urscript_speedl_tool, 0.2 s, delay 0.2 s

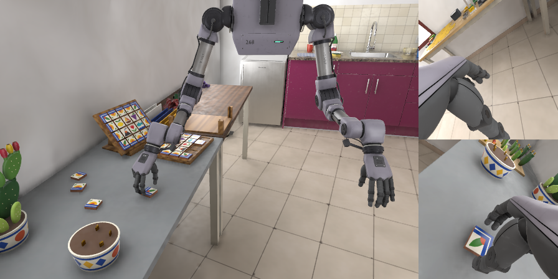R -254 644 973, 0 100 0, -49 0 -87, 63, tips 15 8 125, 24 86 126, 5 86 126, -11 40 66, -27 38 59. L 538 593 834, 0 100 0, 10 0 99, 96, tips 15 12 123, 26 -105 124, 5 -106 125, -16 -106 122, -40 -102 103. Base. Camera 676, -1 41 91, 100 2 0

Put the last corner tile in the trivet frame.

speedl(in_tool([-0.001, -0.001, 0.016, 0.00, 0.00, 0.00]), a=5) # right
rq_move(124) # right
set_thumb([0.000, 0.031, 0.000]) # right
set_index([-0.006, -0.031, 0.000]) # right
set_middle([0.000, -0.037, 0.000]) # right
set_ring([0.000, 0.000, 0.000]) # right
set_little([0.000, 0.000, 0.000]) # right
speedl(in_tool([0.000, 0.000, 0.000, 0.00, 0.00, 0.00]), a=5) # left
rq_move(0) # left
set_thumb([0.000, 0.000, 0.000]) # left
set_index([0.000, 0.000, 0.000]) # left
set_middle([0.000, 0.000, 0.000]) # left
set_ring([0.000, 0.000, 0.000]) # left
set_little([0.000, 0.000, 0.000]) # left
set_base([0.000, 0.000, 0.00])
